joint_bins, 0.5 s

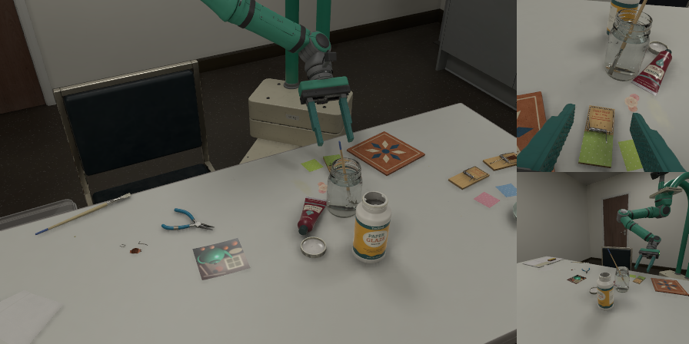R joints 7 88 -131 121 5 -73 118, 543 380 77, 69 43 -57, 53 -85 0, 70. Camera 1668 641 823, -74 -32 -60, -37 93 -4

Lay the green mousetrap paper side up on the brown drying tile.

126 118 126 113 123 134 127 139
